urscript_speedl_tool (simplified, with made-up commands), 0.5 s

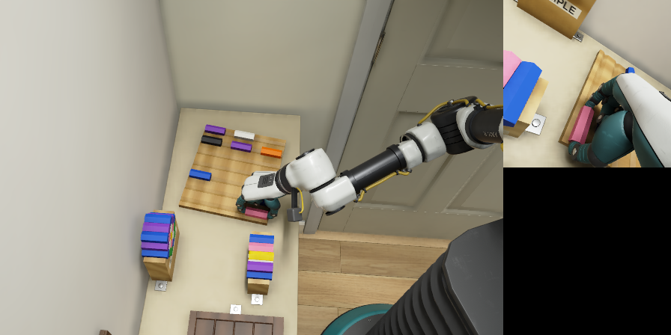R 34 1011 510, -2 100 -5, -98 -1 21, 32, tips 15 14 124, 15 80 126, 6 43 74, -10 40 66, -21 40 59. Camera 1040, 2 85 53, 100 -2 0

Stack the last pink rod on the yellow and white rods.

speedl(in_tool([0.021, -0.004, -0.091, 0.00, 0.00, -0.02]), a=5)
rq_move(211)
set_thumb([0.000, 0.011, -0.002])
set_index([0.001, -0.012, -0.003])
set_middle([0.000, 0.000, -0.009])
set_ring([0.000, 0.000, -0.009])
set_little([-0.001, 0.000, -0.007])
